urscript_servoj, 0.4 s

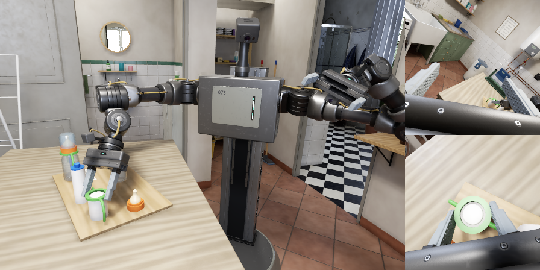R joints 91 32 -84 83 -66 -24 -55, 727 -219 75, 60 11 -79, 17 -99 0, 57. L joints 68 69 -18 140 -64 -25 -30, 517 316 360, 93 -37 -7, -31 -86 40, 110. Torso joints 648. Base. Camera 1174 255 428, -89 -35 -29, -37 93 2
servoj([1.5844, 0.5516, -1.4678, 1.4438, -1.1521, -0.4162, -0.9613]) # right
rq_move(122) # right
servoj([1.1785, 1.2092, -0.3182, 2.4502, -1.1250, -0.4361, -0.5231]) # left
rq_move(0) # left
set_torso([0.648])
set_base([0.000, 0.000, 0.0000])

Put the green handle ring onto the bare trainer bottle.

servoj([1.6900, 0.5477, -1.4269, 1.4543, -1.2787, -0.3536, -0.9069]) # right
rq_move(131) # right
servoj([1.1785, 1.2099, -0.3178, 2.4510, -1.1248, -0.4359, -0.5224]) # left
